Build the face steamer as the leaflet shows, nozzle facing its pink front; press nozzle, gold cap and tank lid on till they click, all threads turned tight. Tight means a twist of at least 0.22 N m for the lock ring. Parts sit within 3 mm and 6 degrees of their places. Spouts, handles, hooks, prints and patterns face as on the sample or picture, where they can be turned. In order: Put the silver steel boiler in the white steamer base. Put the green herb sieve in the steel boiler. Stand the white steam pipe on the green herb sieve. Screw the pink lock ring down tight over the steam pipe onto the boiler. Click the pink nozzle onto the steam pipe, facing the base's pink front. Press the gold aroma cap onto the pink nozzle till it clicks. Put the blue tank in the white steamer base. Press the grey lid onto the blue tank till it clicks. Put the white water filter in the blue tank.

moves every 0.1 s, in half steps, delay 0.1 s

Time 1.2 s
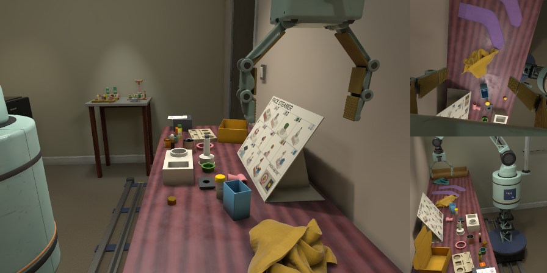C517 R543526363500600500400500492176e468350367

hold
B495500500
B483500500
B467500500
B456500500
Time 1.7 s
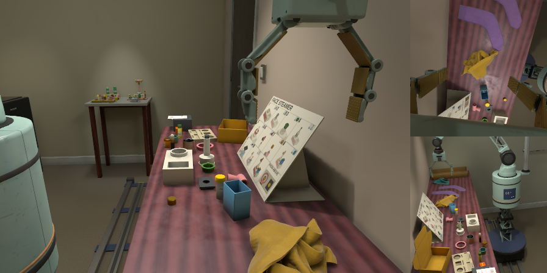C517 R543526357500600499400500492176e469350360

B452500500
B457500500
B469500500
B486500500
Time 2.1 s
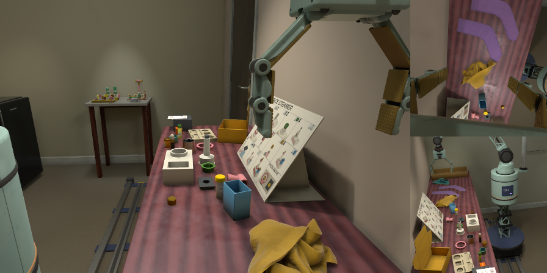C517 R544526340500600500400500492176e470350345

hold
hold
hold
hold
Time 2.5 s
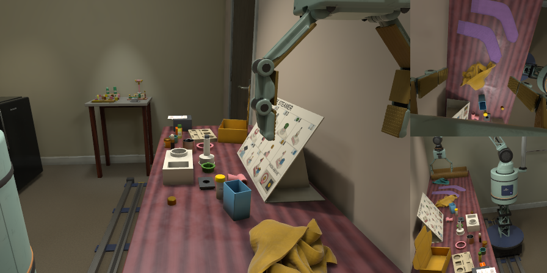C517 R545526339500600500400500492176e470350342

hold
R500502500
R500508500e500508500
R500518500e500520500
R500530500e500530500
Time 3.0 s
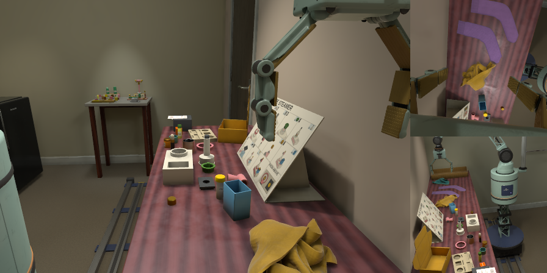C517 R545526339500600500400500492176e470350342

R500538500e500538500
R500546500e503544500
R500554500e507548499
R500550500e504546499
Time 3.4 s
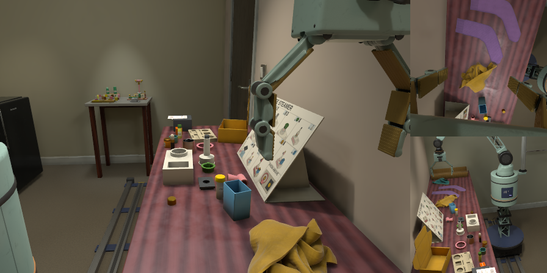C517 R545534339500600500400500492176e471358342

R500544500e500542500
R500540500e497540500
R500542500e500542500
R500540500e499542499
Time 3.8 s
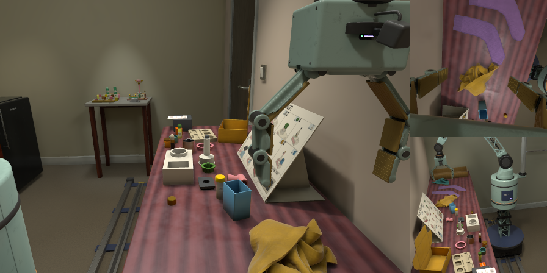C517 R545544339500600500400500492176e471367342

R500540500e499542499
R500544500e500544500
R500546500e501544499
R500542500e500542500
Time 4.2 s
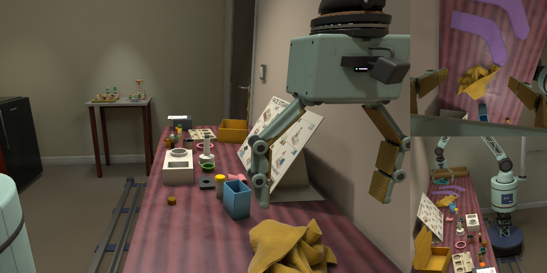C517 R545553339500600500400500492176e471376342

R500540500e500540500
R500540500e500540500
R500542500e500540500
R500538500e497540500
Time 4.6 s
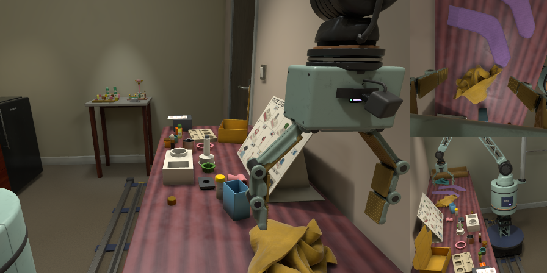C517 R545562339500600500400500492176e471385342

R500540500e497542500
R500542500e497542500
R500544500e500544500
R500544500e500544500
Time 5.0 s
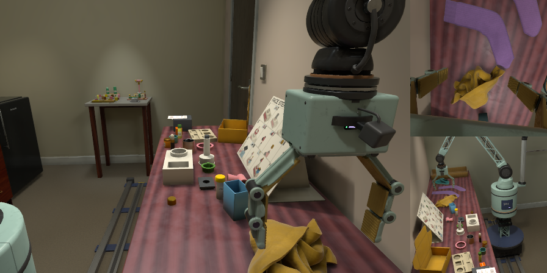C517 R545571339500600500400500492176e471394342

R500542500e499542499
R500538500e496540499
R500526500e492534500
R500516500e494522500
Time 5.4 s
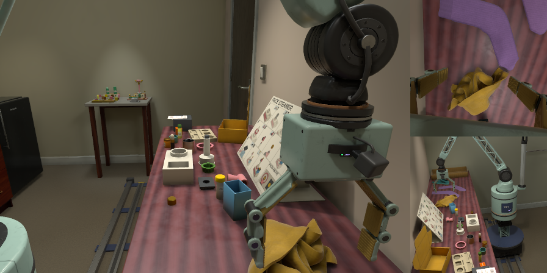C517 R545581339500600500400500492176e470405342

hold
hold
hold
hold
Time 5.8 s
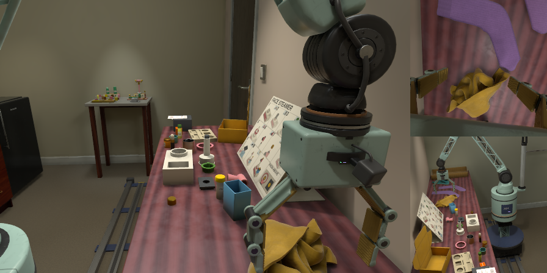C517 R545582339500600500400500492176e470406342

R499486513500496500460
R497468528500494500460
R495462559500492500460
R495470585500492500460
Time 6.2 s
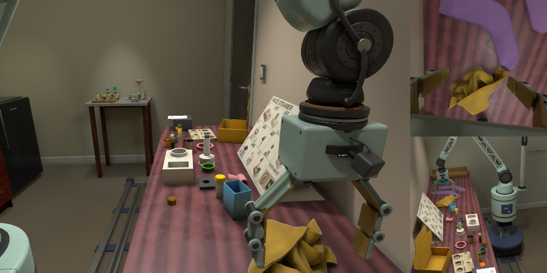C517 R544578341500600500401500490165e468404343

R492480602500492500460
R490486606500492500460
R492492610501494501460
R492498610504494501472
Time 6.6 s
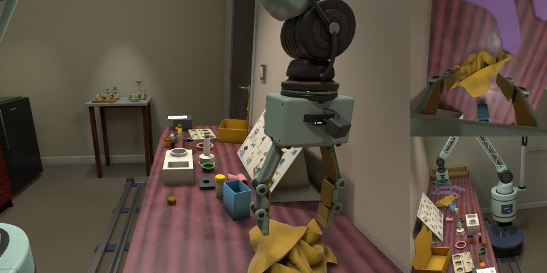C517 R543573361500600499401500484107e463402354

R492500610504494501500
R490500609504494501500
R490500612504494501500
R492500610504492499500
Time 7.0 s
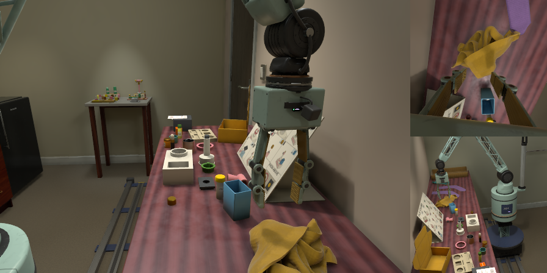C517 R541573384500600498402499480079e462403366

R492500610504492499500
R490500609504492501500
R488502609504494501500
R486502610504494501500
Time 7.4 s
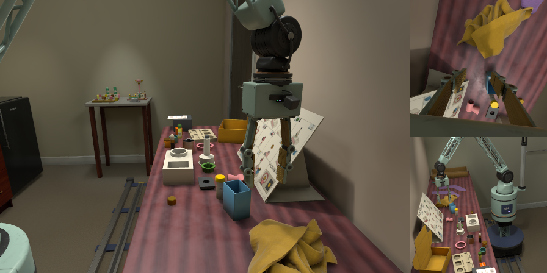C517 R539572410500600498404500474079e462405381

R482500609506492500500
R479500609506492500500
R473502606503492500500
R471500606503492500500
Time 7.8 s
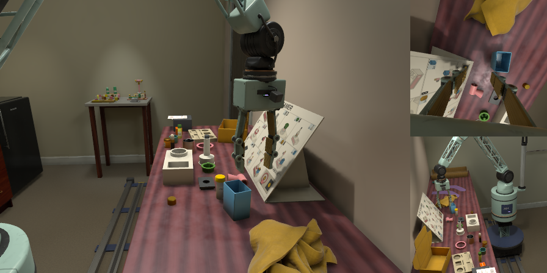C517 R536572431500600499405500469079e460407390

R466500605504492501500
R462498603504494501500
R458502602504494501500
R454502601504492501500
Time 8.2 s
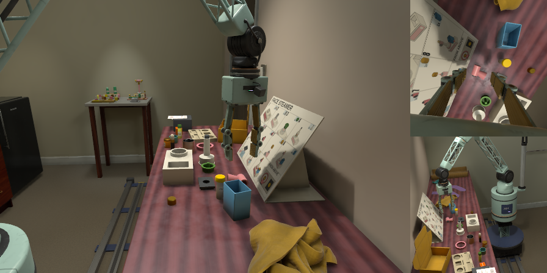C517 R528572456500600498407499464079e456410405

R451500595504492501500
R448500595503492500500
R444498593503494500500
R442502595504494501500
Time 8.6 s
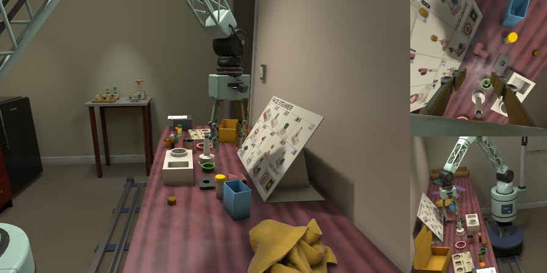C517 R518572474500600498409500459079e452412413

R444500593504492501500
R444500593504492501500
R442500592504494501500
R442500592503494503500
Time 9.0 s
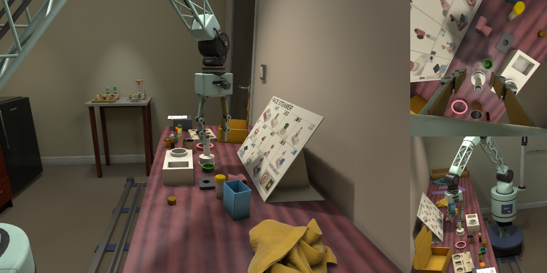C517 R506572494501600499411500455079e446415423

R442502595501494501500
R442504595501494501500
R441508594504494501500
R445514589504492501500
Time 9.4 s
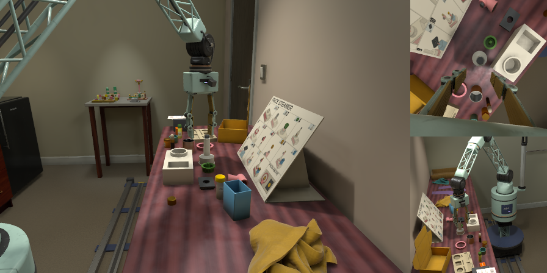C517 R492572516500600498413499450079e439421437

R449518582504492501500
R456524569504492501500
R470526547504494501500
R483526528503494500500
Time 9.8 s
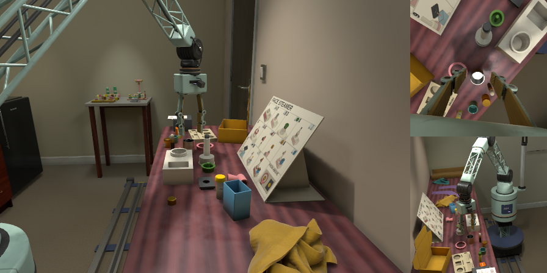C517 R482576532500600499416499446079e435427447

R493522513
R497516506
hold
R501502499501498501500
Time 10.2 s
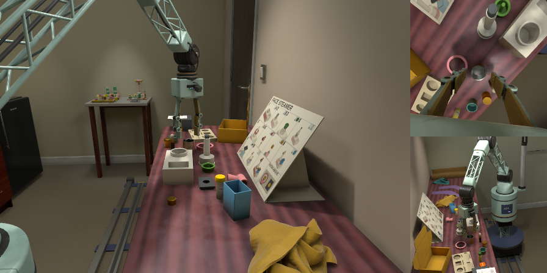C517 R481580535500600499417500444079e435429449

hold
hold
R500514500
R500528500
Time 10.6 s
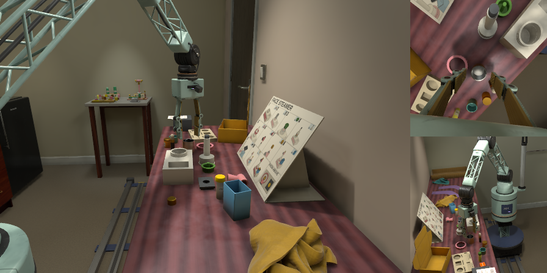C517 R481581535500600500418500443079e436429449

R500532500
R500522500
R500512500
R500508500
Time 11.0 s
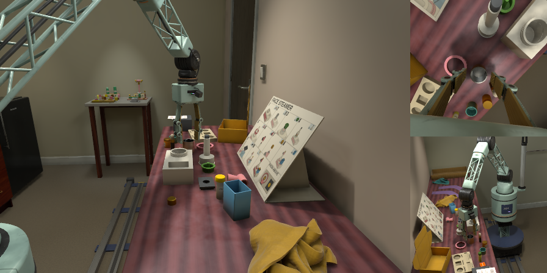C517 R481586535500600500418500443079e437431451

hold
hold
R500500500500500500460
R500500500500500500460
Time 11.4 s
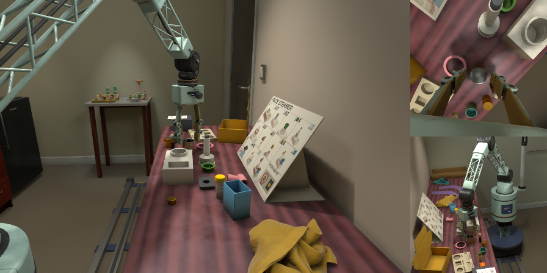C517 R481587535500600500418500443079e437432451

R500500500500500500460
R500500500500500500460
R500500500500500500460
R500500500500500500490
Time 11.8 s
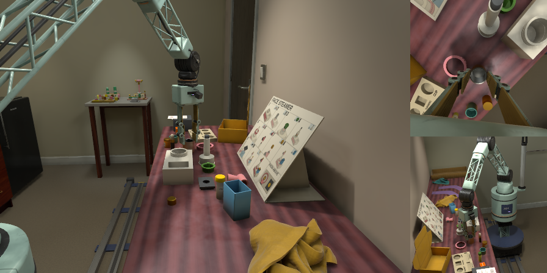C517 R481587535500600500418500443054e437432451

R500500500500500500490
R500500500500500500490
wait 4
R499478499500496500500
R499456493500488500500
R496434473500480500500
